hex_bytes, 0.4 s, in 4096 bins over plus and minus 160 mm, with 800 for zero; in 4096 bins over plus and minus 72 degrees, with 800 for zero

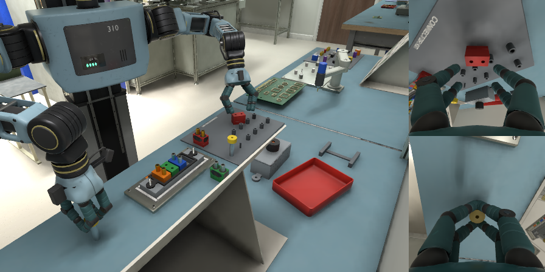R -244 449 398, 0 100 0, 89 0 -46, 0, tips 19 -3 130, 19 4 130, -19 4 130, -19 -2 129. L 112 439 866, 10 90 -42, 97 0 23, 56, tips 18 36 131, 19 -36 131, -19 -36 131, -19 36 131. Base. Camera 508, -1 53 85, 100 2 0

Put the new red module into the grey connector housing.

800800800800800800FFF80080080080080080080080080080080080084A7F88B58008008009798007B98038008458018008448008007C9803800800800
